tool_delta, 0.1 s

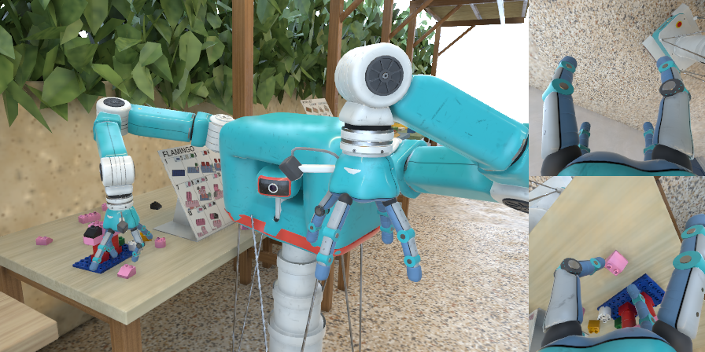R -339 427 902, 0 100 1, -92 0 40, 48, tips 0 -30 123, 97 0 108, 0 31 123, -96 0 108. L 120 209 459, 0 100 0, -70 0 72, 126, tips 0 73 123, 73 0 123, 0 -73 123, -73 0 123. Base. Camera 482, 0 24 97, 100 -1 0

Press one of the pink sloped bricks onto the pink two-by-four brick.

R500501499500500500499t500500500i499500500m500500500r501500501 L500500500 B500500500
